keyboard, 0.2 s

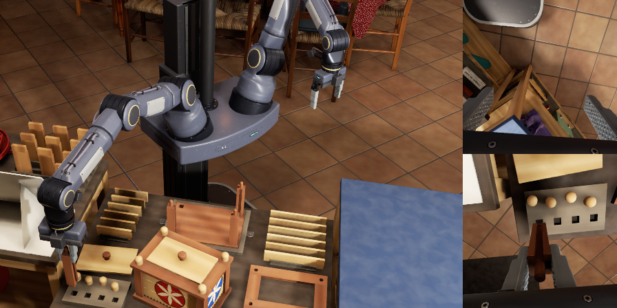R -385 1180 1037, 0 100 0, 98 0 -17, 23. L 372 1068 1684, 0 100 0, 77 0 64, 110. Base. Camera 1350, 3 62 79, 100 -4 0

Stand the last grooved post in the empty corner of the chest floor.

R> d19 r10 w25 e6 x23
